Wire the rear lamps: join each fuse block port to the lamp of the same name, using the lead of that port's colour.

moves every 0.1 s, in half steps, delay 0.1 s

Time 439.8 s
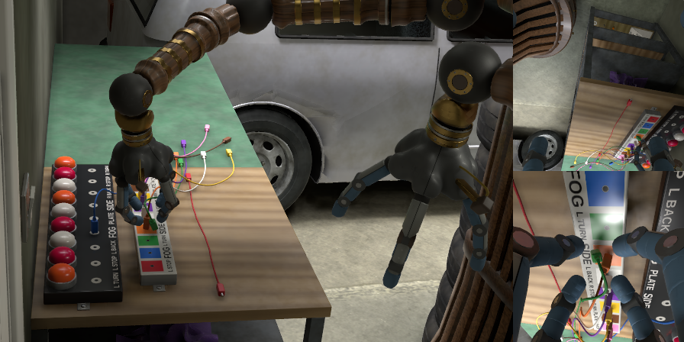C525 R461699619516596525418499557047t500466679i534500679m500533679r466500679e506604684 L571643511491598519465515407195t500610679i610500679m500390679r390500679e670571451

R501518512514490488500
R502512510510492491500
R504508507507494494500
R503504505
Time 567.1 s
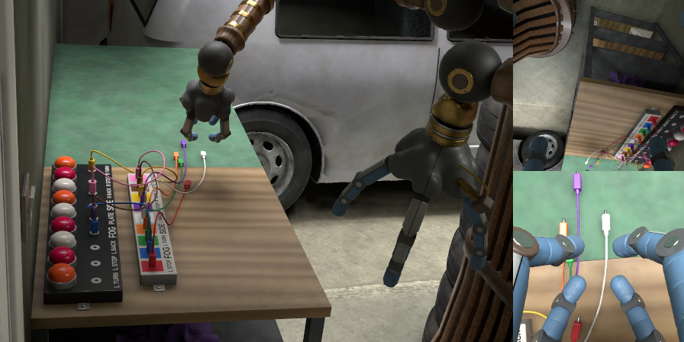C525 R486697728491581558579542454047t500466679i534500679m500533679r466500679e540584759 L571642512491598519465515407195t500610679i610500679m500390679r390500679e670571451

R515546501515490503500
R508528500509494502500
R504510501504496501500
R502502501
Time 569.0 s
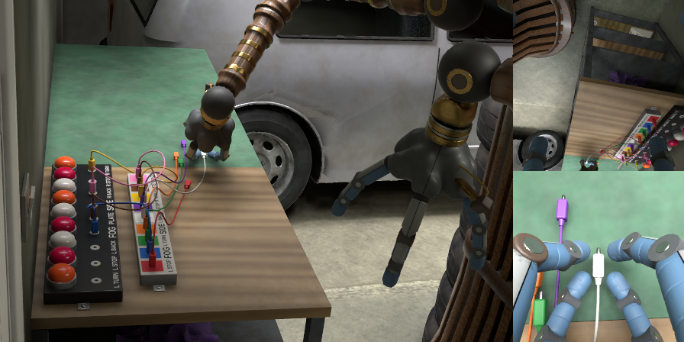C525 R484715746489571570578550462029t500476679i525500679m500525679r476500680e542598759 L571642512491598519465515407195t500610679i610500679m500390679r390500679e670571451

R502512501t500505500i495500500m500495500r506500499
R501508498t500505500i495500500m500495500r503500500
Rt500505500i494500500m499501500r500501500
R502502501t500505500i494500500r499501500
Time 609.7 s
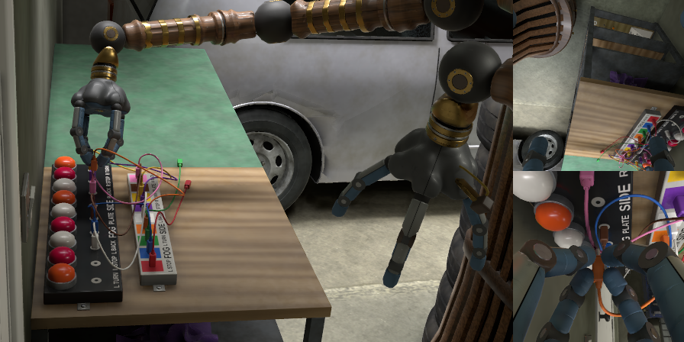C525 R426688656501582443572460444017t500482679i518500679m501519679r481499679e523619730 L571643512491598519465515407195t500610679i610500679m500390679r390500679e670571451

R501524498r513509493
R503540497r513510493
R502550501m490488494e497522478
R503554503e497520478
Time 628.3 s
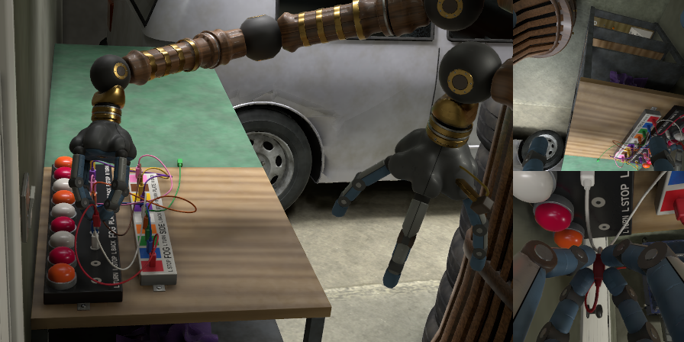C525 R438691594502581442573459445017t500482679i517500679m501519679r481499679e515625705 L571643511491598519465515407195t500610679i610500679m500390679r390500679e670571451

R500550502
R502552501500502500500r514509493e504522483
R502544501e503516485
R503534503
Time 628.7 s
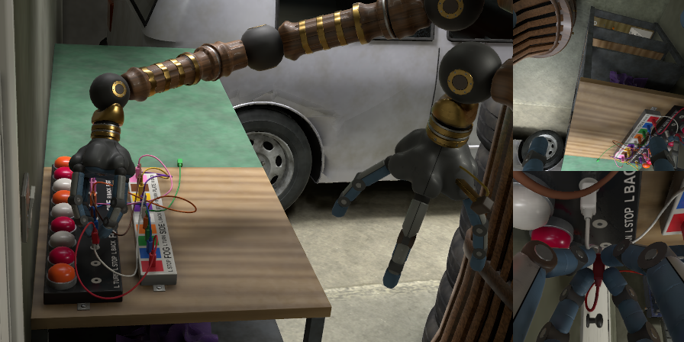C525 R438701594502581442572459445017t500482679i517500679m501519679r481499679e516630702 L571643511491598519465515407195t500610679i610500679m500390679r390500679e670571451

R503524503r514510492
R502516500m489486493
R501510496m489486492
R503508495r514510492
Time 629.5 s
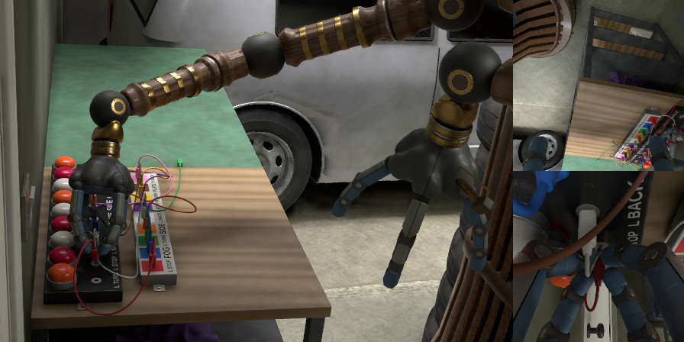C525 R438708592501581442572459445016t500482679i517500679m501519679r481499679e517632699 L571643511491598519465515407195t500610679i610500679m500390679r390500679e670571451

hold
R501504506504500501500m488485491r515511491
R502504510511500502500
R503502512516500500500r516511491
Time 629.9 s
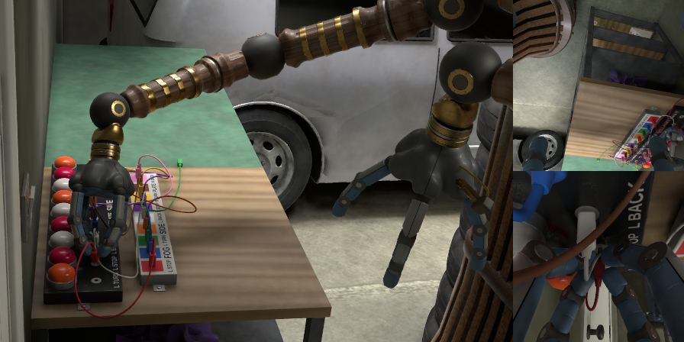C525 R438709592501582443572460444017t500482679i517500679m500519679r481499679e516632698 L571643512491598519465515407195t500610679i610500679m500390679r390500679e670571451

R503502512523500501500
R502498508527500502500e476456467
R504494501531500501500m490484491r517511491e474452453
R504494499533500500500
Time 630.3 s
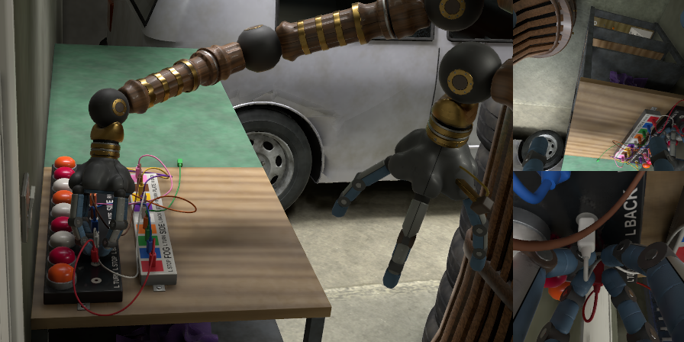C525 R438709594501591458573471438017t500482679i517500679m499519679r481500679e512623693 L571643512491598519465515407195t500610679i610500679m500390679r390500679e670571451

R503494497533500500500
R501494498533500500500m491484491
R502494500532498503500r518509489e484462426
R502494500527500502500r520506488
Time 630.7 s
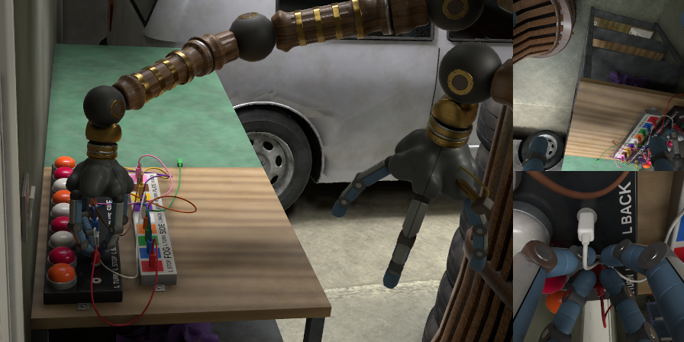C525 R438708594501598481572486432006t500482679i517500679m497508673r482509679e508615680 L571643511491598519465515407195t500610679i610500679m500390679r390500679e670571451

R501494498523500501500m495502501r506497496
R504496499m496508504r500493500
R502496501504500501500m496512507r498491502
Rt500501499m497514508
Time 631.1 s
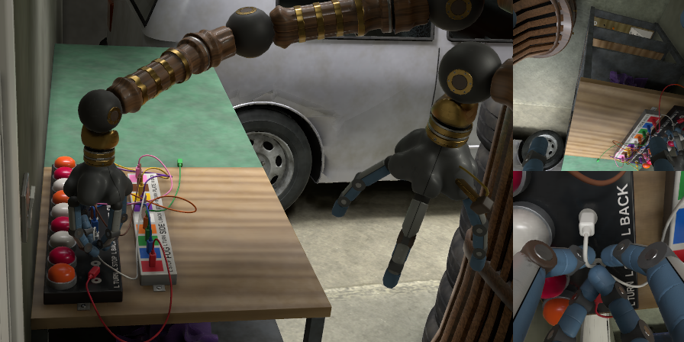C525 R438708594500600494573496431002t500482679i517500679m497504671r482509679e507612673 L571643511491598519465515407195t500610679i610500679m500390679r390500679e670571451

Rm498514508
Rm502508504r502496499
Rm503503501
Rm505501500r501497499
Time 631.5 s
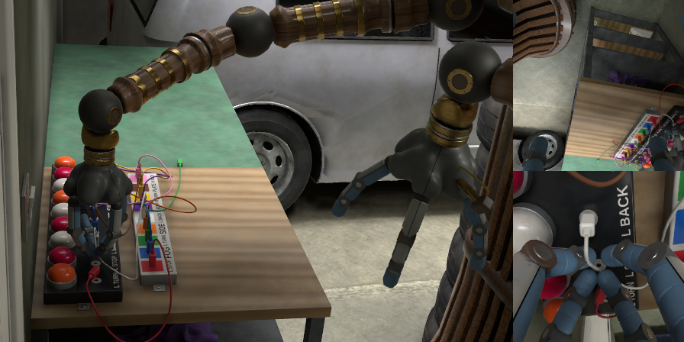C525 R438708594500600494573496431015t500483678i517500679m496518679r482502679e507612673 L571643512491598519465515407195t500610679i610500679m500390679r390500679e670571451

R504498501m503500500
hold
hold
Ri499500500
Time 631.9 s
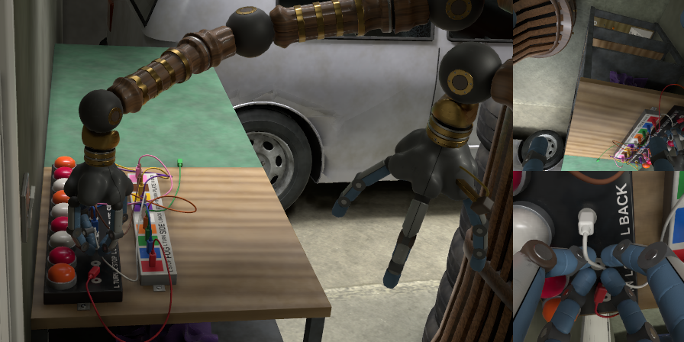C525 R439708594500600494573496431015t500483678i517500679m499518679r483500679e507612673 L571643512491598519465515407195t500610679i610500679m500390679r390500679e670571451

R505496503t500502500i498500500m501498500r502500500
R507492502t500509495i485500492m501485492r515500492
R513488503t500520488i471500480m500471481r529500481
R524486505t500525483i465500472m500464472r535500473
R533482511t500520487i470500477m500471477r530500477
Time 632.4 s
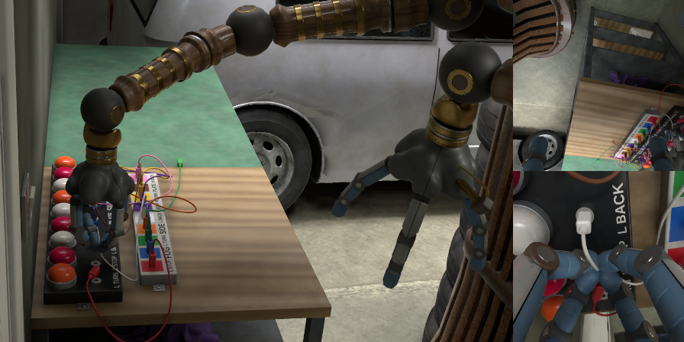C525 R440706594500600494573496431000t500490675i510500675m500509675r490500675e507611676 L571643511491598519465515407195t500610679i610500679m500390679r390500679e670571451

R539478515t500519487e498488533
R542478519i471500478m500472478r529500478e499486537
R542478519t500519487m500473479e501488537
R535480516t500519487i472501479m500474480r528501479
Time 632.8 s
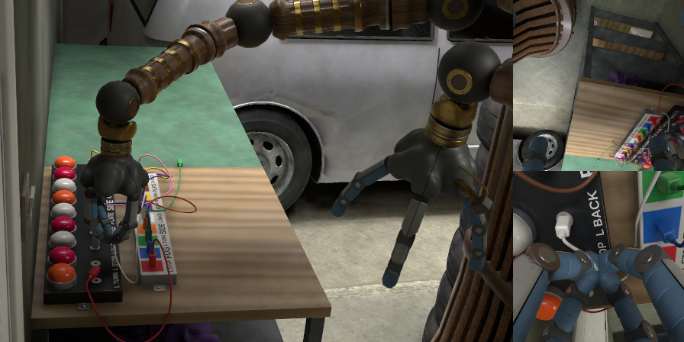C525 R447703597499600494573497431000t500489676i510499675m500508674r490499675e507609687 L570643512491598519465515407195t500610679i610500679m500390679r390500679e670571451

R530484513t500519487
R524488507t500519487i473502480m500476481r527502480
R519490502m500476482r526502481
Ri474503481m500477483
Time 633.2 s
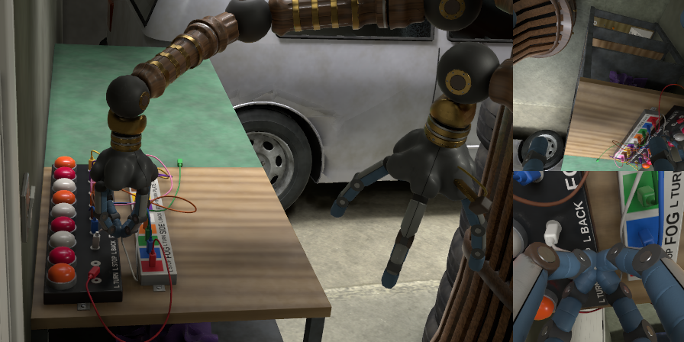C525 R450702600499600494573496432001t500487677i510497675m500507674r490497675e507608690 L570643511491598519465515407195t500610679i610500679m500390679r390500679e671571451

hold
Rt500519488i474503482m500478484r525503482
R522486497t500510492i485503489m500489490r515503489
R528482495502502500500t500493498i507503499m500510500r493503499
R526480496t500484501i522504504m500525505r477504504
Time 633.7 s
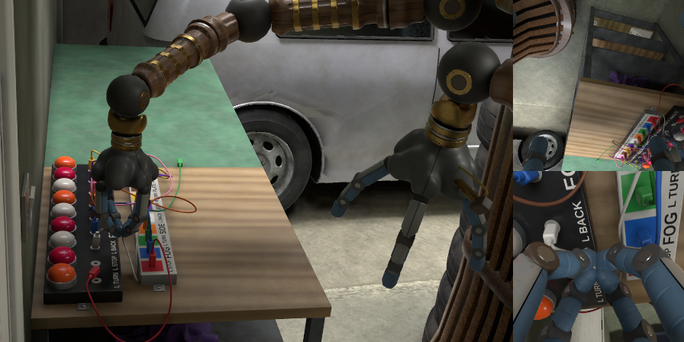C525 R451701599500600494573496432003t500483678i509495674m501506673r491495674e507608690 L570643512491598519465515407195t500610679i610500679m500390679r390500679e671571451

R518478498t500485500i525504505m499530508r473504506
R506472501t500495497i519502504m499520505r481501504
R500468502i508501501m500508501
R496462501t500507496m500501500r499500500
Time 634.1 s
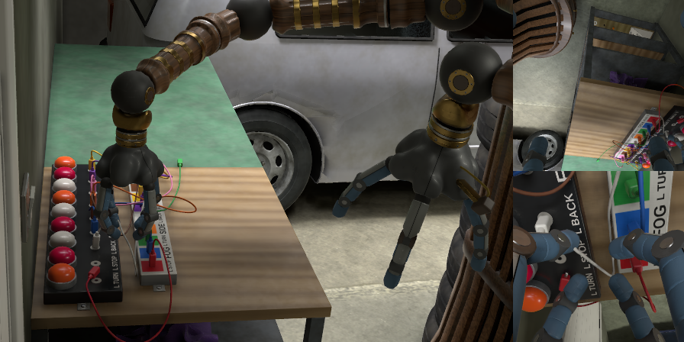C525 R453697598501600494574495433057t500457681i533499678m500534679r467500678e507606690 L571643511491598519465515407195t500610679i610500679m500390679r390500679e671571451

R495456497t500511495
R495452489t500514495e494472477
R494452485t500513495e493470471
R495480489t500502500
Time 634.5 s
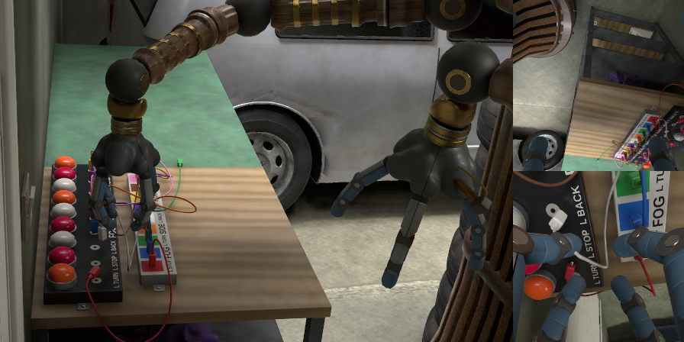C525 R451689596501600494573495432046t500467677i534500679m500534679r466500678e506601688 L571642512491598519465515407195t500610679i610500679m500390679r390500679e670571451

Rt500498502
R496502501t500497503
R499500504
hold
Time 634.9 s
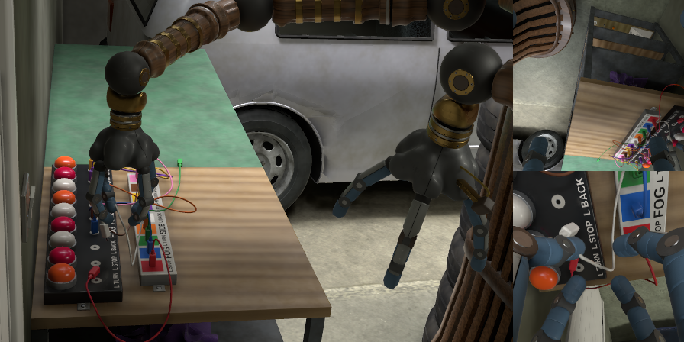C525 R450689595500600495573496431047t500467678i534500679m500534679r466500678e506601686 L570643511491598519465515407195t500610679i610500679m500390679r390500679e670571451

hold
R503496503
R503496503
hold
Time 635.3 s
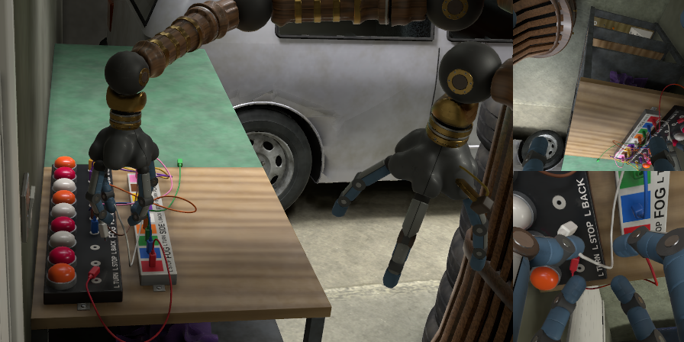C525 R450688595500600495573496431047t500466679i534500679m500534679r466500678e506601687 L571643512491598519465515407195t500610679i610500679m500390679r390500679e670571451

hold
hold
hold
R501498506t500505500i496500500m500495500r504500500
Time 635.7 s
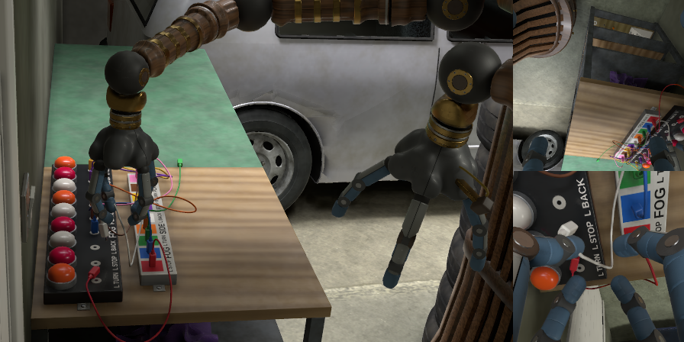C525 R450688595500600495573496431047t500466679i534500679m500534679r466500678e506601687 L571643512491598519465515407195t500610679i610500679m500390679r390500679e670571451

R499498506
R498496507t500505500i496500500m500495500r504500500
R498496507t500505500i496500500m500495500r504500500
R498496507t500505500i496500500m500495500r504500500
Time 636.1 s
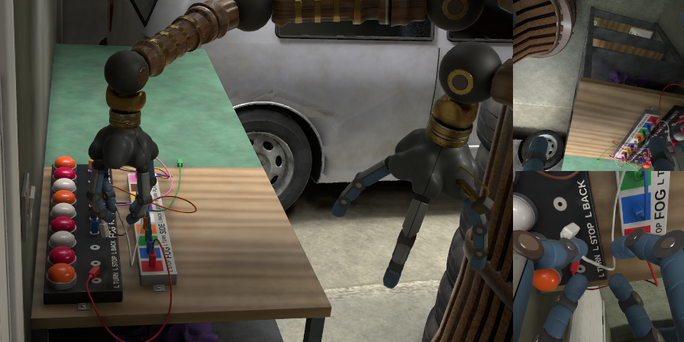C525 R450688596500600495573496431037t500472679i530500679m500529679r470500678e506601687 L571643512491598519465515407195t500610679i610500679m500390679r390500679e670571451

R498498507t500505500i496500500m500495500r504500500
R498496507t500505500i495500500m500495500r504500500
R498496507t500505500i495500500m500495500r504500500
R498496507t500506500i495500500m500495500r505500500
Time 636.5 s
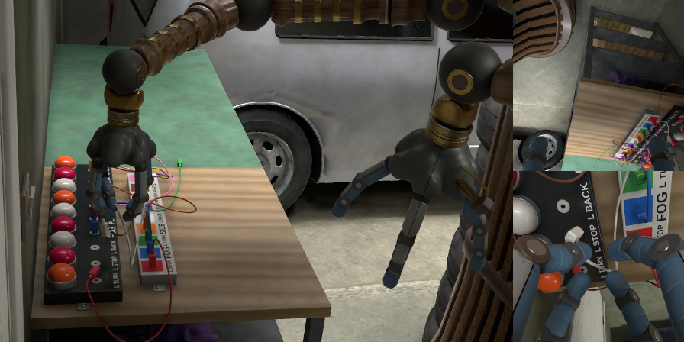C525 R449688597500600495573496431025t500478679i525500679m500523679r475500679e506601687 L571643511491598519465515407195t500610679i610500679m500390679r390500679e670571451

R498498507t500506500i495500500m500495500r505500500
R498498507t500506500i495500500m500494500r505500500
R499496506t500506500i495500500m500494500r505500500
R499496506t500506500i495500500m500494500r505500500
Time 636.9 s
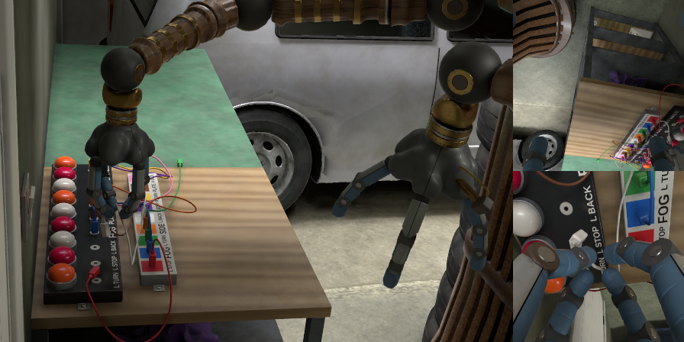C525 R448688598500600495573496431014t500485679i520500679m500518679r480500679e506601688 L571643512491598519465515407195t500610679i610500679m500390679r390500679e670571451

R498496507t500506499i495500500m500493499r505500500
R498498507t500507499i494500500m500493499r505500500
R498498507t500506500i494500500m500492499r506500500
Rt500507500i493500499m500491500r506500499
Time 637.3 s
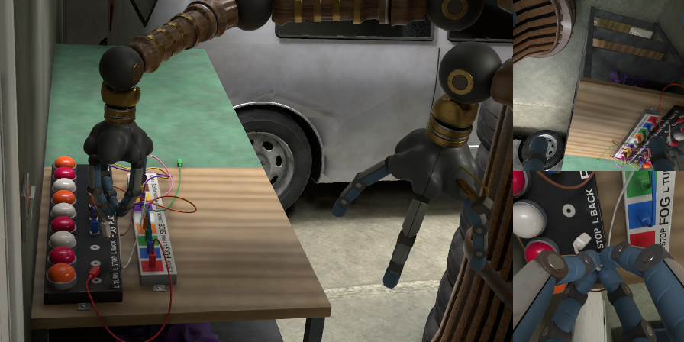C525 R447687599500600495573496431002t500491680i514500680m500513681r485500680e506601688 L571643512491598519465515407195t500610679i610500679m500390679r390500679e670571451

Rt500507499i492500499m500489499r507500499
Ri490499500r509500499
Ri489499499m500492497r510500500
Rt500507497i488500497m500494497r512500498
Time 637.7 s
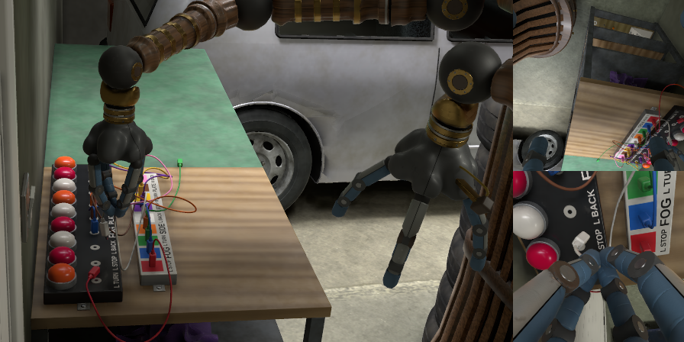C525 R447687599500600495573496431000t500490683i513500684m500510684r487500683e506601688 L571643512491598519465515407195t500610679i610500679m500390679r390500679e670571451

Rt500511495i488500494m500489495r511500493
Rt500514493i483500491m500483492r515500489
R500498502t500517492i478500488m500478489r519500487
Rr518500488
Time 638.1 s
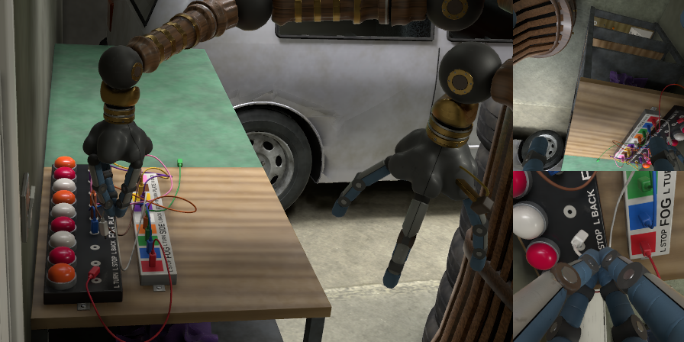C525 R447687599500600495573496431000t500491683i511500684m500510684r489500682e506601688 L571643512491598519465515407195t500610679i610500679m500390679r390500679e670571451

hold
hold
hold
R502496501500510500500r517499490
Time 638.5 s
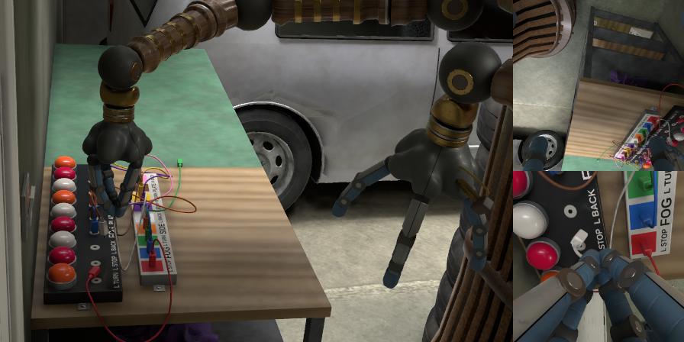C525 R446687599500600495573496431000t500491683i511501684m500510684r490501681e506601688 L571643511491598519465515407195t500610679i610500679m500390679r390500679e670571451

R504490499500522500500
R505480495500530502500
R504472493500534502500e498484490
R506464490500536500500e497480488
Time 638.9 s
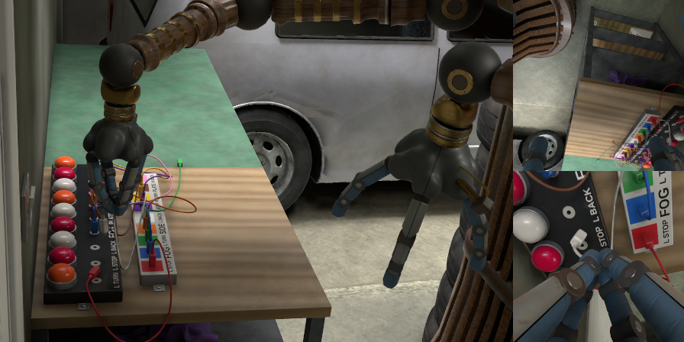C525 R447685598499600495560497420000t500491683i511501684m500510684r490501681e505599688 L571643512491598519465515407195t500610679i610500679m500390679r390500679e670571451

R508460490500536500500e494478483
R511462487502536500500
R513462487500536498500
R515462484500536498500
